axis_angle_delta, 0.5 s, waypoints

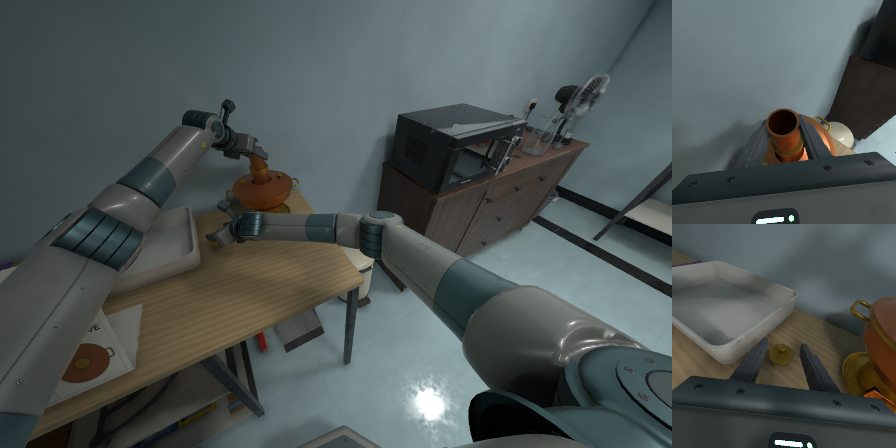R 828 163 70, 68 54 -50, 62 -78 0, 60. L 959 -22 266, 67 -41 -62, -53 -85 -1, 50. Base. Camera 138 -28 616, 71 -25 -66, -33 -94 0

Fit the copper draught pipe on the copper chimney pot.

right position: 0.0 0.0 0.0; rotation: -0.99 -0.11 0.12 0.1
left position: 0.0 0.1 -0.9; rotation: -0.99 -0.10 0.01 0.2; gripper: 4.0
base: 0.0 0.0 0.0
